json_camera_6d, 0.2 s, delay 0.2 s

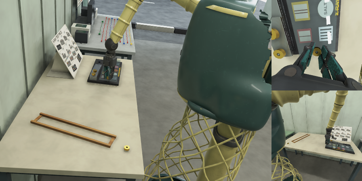R -190 -100 1739, -14 87 48, 92 29 -27, 23. Base. Camera 835, 13 -87 -48
{"arm": {"position": [-0.190, -0.100, 1.739], "rotation": [0.377, -0.400, 0.835, 0.916, 0.293, -0.273], "gripper": 0.023}, "base": [0.000, 0.000, 0.000]}

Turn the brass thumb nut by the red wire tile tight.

{"arm": {"position": [-0.191, -0.101, 1.739], "rotation": [0.812, -0.184, 0.554, 0.569, 0.462, -0.680], "gripper": 0.014}, "base": [0.000, 0.000, 0.000]}
